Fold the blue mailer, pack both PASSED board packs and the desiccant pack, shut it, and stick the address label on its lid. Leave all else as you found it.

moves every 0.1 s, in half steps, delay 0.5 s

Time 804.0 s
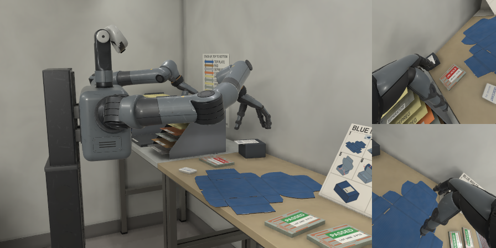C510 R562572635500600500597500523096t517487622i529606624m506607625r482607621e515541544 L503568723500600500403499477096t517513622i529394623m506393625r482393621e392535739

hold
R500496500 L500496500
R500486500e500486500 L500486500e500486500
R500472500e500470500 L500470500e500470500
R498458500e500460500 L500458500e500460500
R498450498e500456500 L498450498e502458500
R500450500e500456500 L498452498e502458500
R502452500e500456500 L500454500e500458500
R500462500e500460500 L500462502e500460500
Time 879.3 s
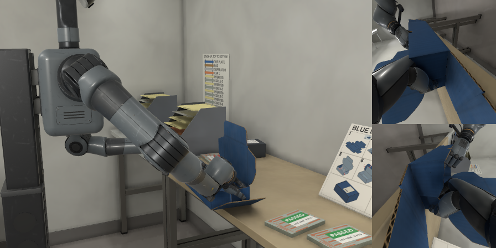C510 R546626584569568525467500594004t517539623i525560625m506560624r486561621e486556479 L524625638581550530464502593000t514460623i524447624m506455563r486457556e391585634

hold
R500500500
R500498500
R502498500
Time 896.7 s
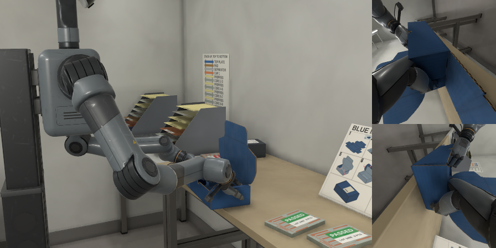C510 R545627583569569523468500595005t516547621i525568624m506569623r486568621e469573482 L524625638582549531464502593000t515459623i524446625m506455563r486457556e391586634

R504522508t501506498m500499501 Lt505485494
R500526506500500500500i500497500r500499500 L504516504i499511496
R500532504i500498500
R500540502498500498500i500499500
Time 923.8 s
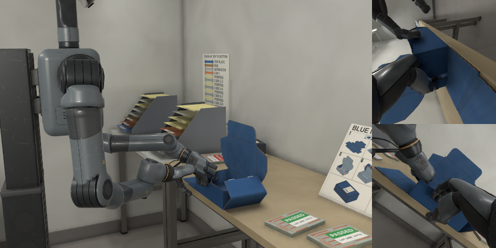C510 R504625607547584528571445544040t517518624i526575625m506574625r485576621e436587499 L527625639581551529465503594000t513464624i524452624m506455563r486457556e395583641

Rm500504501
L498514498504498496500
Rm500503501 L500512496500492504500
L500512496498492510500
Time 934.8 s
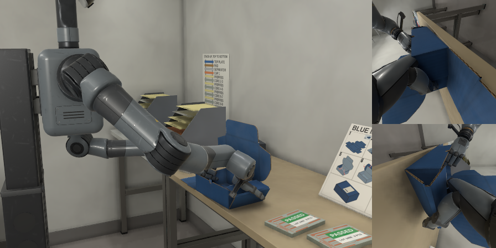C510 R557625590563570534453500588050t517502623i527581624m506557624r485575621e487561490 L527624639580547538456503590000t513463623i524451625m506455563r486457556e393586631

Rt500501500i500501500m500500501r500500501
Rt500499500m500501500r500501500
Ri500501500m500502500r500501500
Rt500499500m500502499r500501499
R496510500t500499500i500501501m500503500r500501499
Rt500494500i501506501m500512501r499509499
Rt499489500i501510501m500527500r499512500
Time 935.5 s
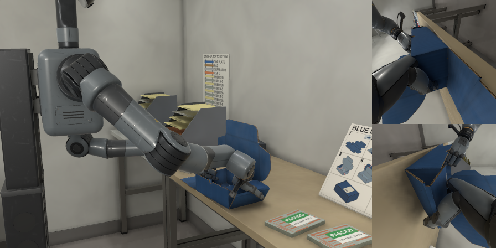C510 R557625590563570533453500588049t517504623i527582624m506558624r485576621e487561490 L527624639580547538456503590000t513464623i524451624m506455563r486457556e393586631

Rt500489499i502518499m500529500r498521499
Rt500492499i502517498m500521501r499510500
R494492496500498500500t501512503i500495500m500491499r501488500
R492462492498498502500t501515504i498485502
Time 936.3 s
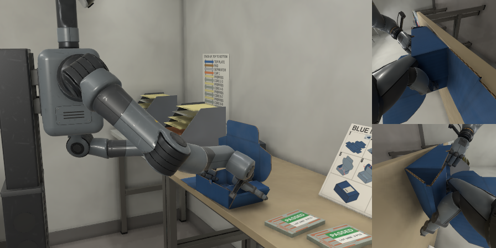C510 R557625590564568534453500588095t516485621i529604624m506590625r483597621e487561489 L527625639579548538456503590000t513464624i524451624m506455563r486457556e393586631

R502458466504486546500t500501499i499495500m500503501
R510480460512486545500t500505498i499491499
R512502457518484543500t500508499i499491499
R514520459522484543500t500510500i500496500
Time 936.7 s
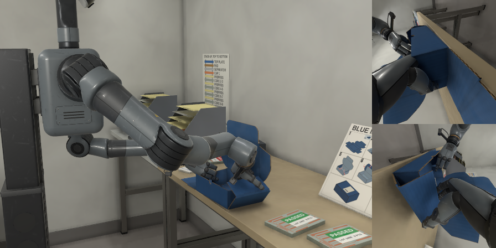C510 R555613587556575534451497587064t517501625i527589625m506575624r484580621e489555484 L527625639579548538456503590000t513463623i524451624m506455563r486457556e393586632

R510538468524488539500t500504500i500498500m500499499
R505534484515494525500t500514499i499492499m500496499
Rt500503500i500498500m500501500
R502502500500500500500t500507500i500497500m500499500
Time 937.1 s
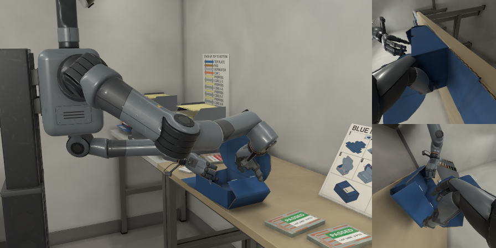C510 R554603580526588540447479582061t517504624i527584625m506578625r485578621e493549484 L527625639579548538456503590000t513463623i524451624m506455563r486457556e393586632

Rt500498500i500503500m500502500
Ri500502500m500501500
L502502502500500500500
hold
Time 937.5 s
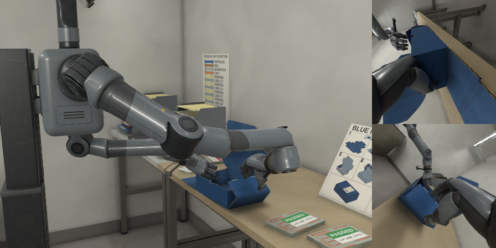C510 R555609573499584554449453572048t517513624i526578624m506577624r485578621e496552496 L527625639579548538456503590000t513463623i524451624m506455563r486457556e393586632

L502502500
hold
hold
R498516496506498506500 L498512500506502494500
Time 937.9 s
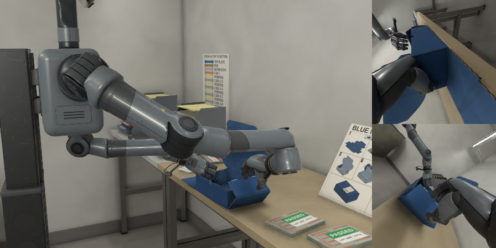C510 R555609573499584555449453572044t517517623i526577624m506577624r485578621e496552496 L527625639579548538456503590000t513463623i524451624m506455563r486457556e393586632

R498530494509498512500 L498520502510502491500
R498524498507498510500
L496522504506502496500t506473489i498525486
hold
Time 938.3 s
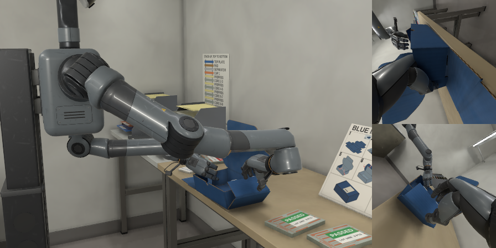C510 R555609573499584555449453572046t517516623i526578624m506578624r485578621e496552496 L527624639579549537456503590000t513463623i524451624m506455563r486457556e394586631

hold
hold
hold
R502502504
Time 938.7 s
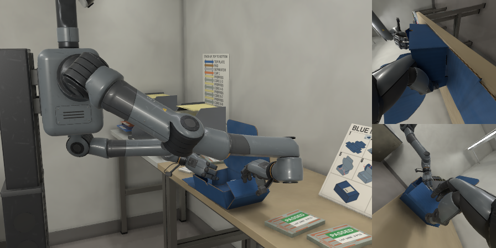C510 R554612572494581559451446569046t517516623i526578624m506578624r485578621e497552502 L527624639580547538456502590000t513463623i524451624m506455563r486457556e393586632

hold
R502500504
hold
hold
hold
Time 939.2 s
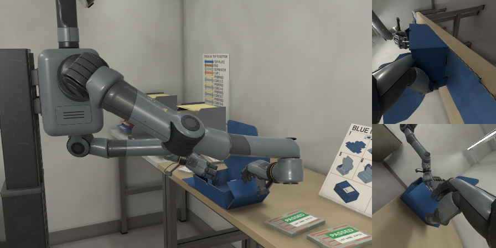C510 R554612572494581559451446569046t517516623i526578624m506578624r485578621e497552503 L528624639579548538456502590000t513465624i524453624m506455563r486457556e394586632

R484498495494504496500
R465494488490508492500
R451494484488508491500
R443492483485510489500e459496400
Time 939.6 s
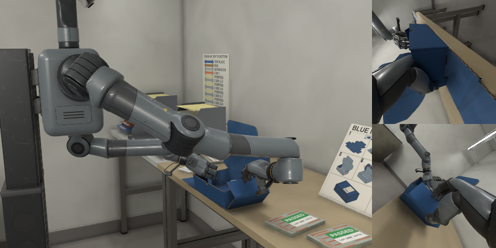C510 R554612573494581559451446569046t517516623i526578624m506578624r485578621e497552503 L528624639579548538456502590000t513465624i524453624m506455563r486457556e394586632

R429492482481512485500e455478392
R417492486479514483500
R404502495477518483500
R401514511479518483500
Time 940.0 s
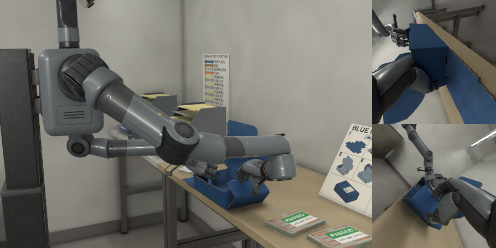C510 R549612571499584554451452573046t517516623i526578624m506578624r485578621e493555492 L528625639579548538456502590000t513465624i524453624m506455563r486457556e394586631

R416522530485516485500e488472469
R432528541489514487500
R439532549491514488500
R439538559491514488500
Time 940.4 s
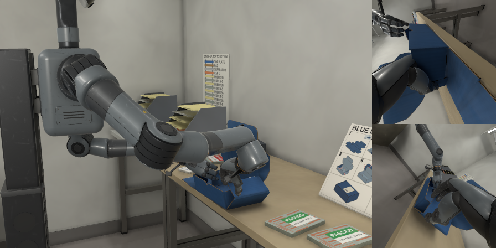C510 R536611566512590542454467583046t517516623i526578624m506578624r485578621e483551470 L528624639579548538456502590000t513465624i524453624m506455563r486457556e394586632

R448534572493512490500
R464530584494510492500
R478524585
R491518570498502498500
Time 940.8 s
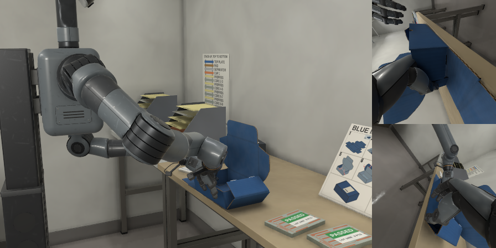C510 R516616571528592526464485592046t517515623i526578624m506578624r485578621e479546461 L528624639579548538456502590000t513465624i524453624m506455563r486457556e394586632

R500510550
R509506526
R515502513 L496518502504504494500
R514502507 L498518502502506502500
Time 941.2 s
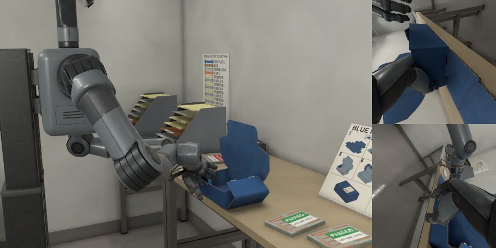C510 R506623585536591519470492595046t517515623i526578624m506578624r485578621e471564471 L527624639579548538456502590000t513465624i524453624m506455563r486457556e394586632

R512500505 L498516502500506506500
R512500505 L498514502496504510500
R514500507 L500514502496502510500
R514502507 L500514502498502508500
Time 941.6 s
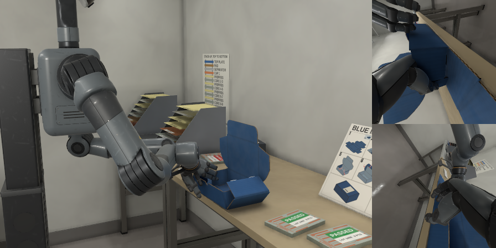C510 R506625596537591518471493595046t517515623i526578624m506578624r485578621e472570481 L527624639579548538456502590000t513465624i524453624m506455563r486457556e394586632

R514502507r500501500
R512502505r500502500 L498516500500500504500
R510502504
R510502504r500503500 L498516500502502500500
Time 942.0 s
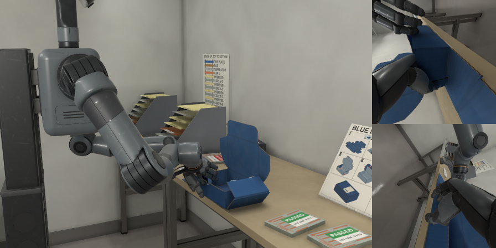C510 R508625597537591518470493595046t517515623i526578624m506578624r485577621e473570482 L528625639576555534458502591000t512465624i523453624m506455563r486457556e395586634

L498516500504502496500
Rr500504500 L498516500504500494500t508471488e492504494
L496516500504500492500e490504494
R504502500 L496516500506500490500
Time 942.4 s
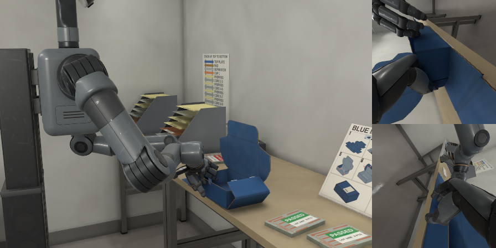C510 R509625598537591519470493595046t517516623i526578624m506578624r485577621e474570484 L528625640575557534458502591000t512464624i523453624m506455563r486457556e396585634

Rr500505501 L496516500508500490500
R502500502 L496518500506502490500
L496520500506502492500
R502502502
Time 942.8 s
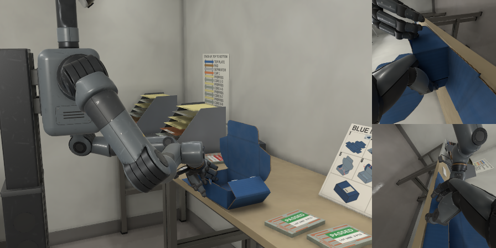C510 R510625598537591518470493595046t517516623i526578624m506578624r485576620e475570484 L528625639578552535458502591000t512465624i523453624m506455563r486457556e395586634

hold
L496520500506502492500
Rr500502501
hold
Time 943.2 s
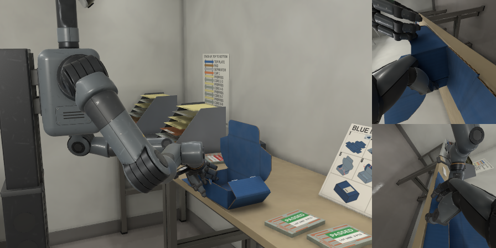C510 R510625598537591518470493595046t517516623i526578624m506578624r485579621e475570484 L528624639580547536458502591000t513465624i523453624m506455563r486457556e394586634

R496498494
R485492473500496502500r500501500
R488480451502494502500r500499499
R509462436504494504500r500498499
R535450434508494508500r500498500
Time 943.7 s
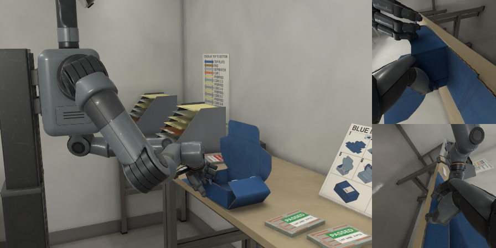C510 R510625598537591518471493595046t517516623i526578624m506578624r485579621e474570484 L528624639580548536457502590000t513465624i523453624m506455563r486457556e394586634

R553450437509492510500e533412444
R565460441513492511500r500499500e526422457
R573470450517490511500e511456475
R580476454519488511500e496498494
